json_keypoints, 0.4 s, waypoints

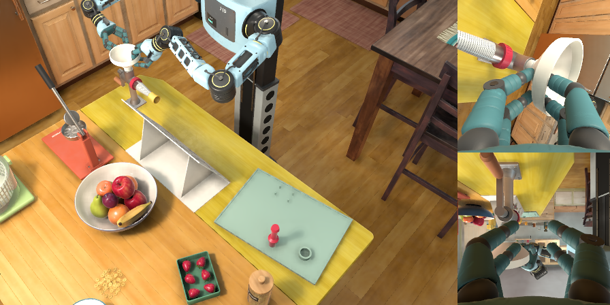R 411 -341 194, -12 89 -45, -99 -14 0, 38, tips 19 -27 131, 19 27 131, -19 27 131, -19 -28 131. L 436 -139 252, 44 -58 -68, 41 -55 73, 0, tips 18 7 129, 19 -5 130, -19 -5 130, -19 7 130. Base. Camera 1016 1174 1360, -40 -49 -77, -78 62 1
{"right": {"points": [426.3, -447.0, 247.9, 440.3, -336.8, 194.0, 382.6, -344.8, 194.2], "thumb": [18.5, -27.3, 131.4], "index": [18.6, 27.2, 131.0], "middle": [-18.6, 27.3, 131.0], "ring": [-18.6, -27.5, 131.0]}, "left": {"points": [383.4, -69.2, 334.4, 440.1, -144.8, 259.8, 431.9, -133.8, 245.2], "thumb": [18.1, 6.8, 129.5], "index": [18.6, -4.9, 130.3], "middle": [-18.6, -4.7, 130.3], "ring": [-18.6, 7.0, 130.0]}, "base": [0.0, 0.0, 0.000]}

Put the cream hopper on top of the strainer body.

{"right": {"points": [426.3, -447.0, 248.0, 440.2, -336.8, 194.1, 382.6, -344.8, 194.2], "thumb": [18.5, -27.2, 131.4], "index": [18.6, 27.4, 131.0], "middle": [-18.6, 27.4, 130.9], "ring": [-18.6, -27.7, 131.1]}, "left": {"points": [383.3, -69.3, 330.9, 439.8, -144.9, 256.2, 431.6, -134.0, 241.6], "thumb": [19.0, -19.2, 112.5], "index": [17.6, 36.0, 90.4], "middle": [-19.6, 36.3, 90.4], "ring": [-19.6, -34.0, 91.1]}}
